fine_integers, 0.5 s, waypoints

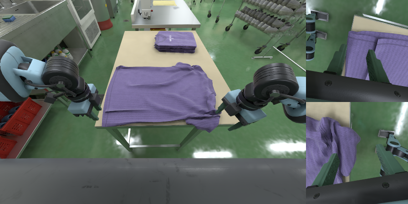R 376 -296 899, 0 0 -100, -96 -29 1, 70. L 406 239 898, -1 0 -100, 100 3 -1, 38. Base. Head 0 55. Camera 190 0 1289, 57 0 -82, 0 -100 0
37625,-29600,89858,25206,-18661,-20,6959,40564,23943,89771,-21795,-22475,60,3761,0,0,0,0,9608

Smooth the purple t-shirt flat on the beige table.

37287,-28624,88092,29495,-10673,-51,6959,41116,23231,87756,-21818,-22466,52,3761,0,-2,0,0,9601
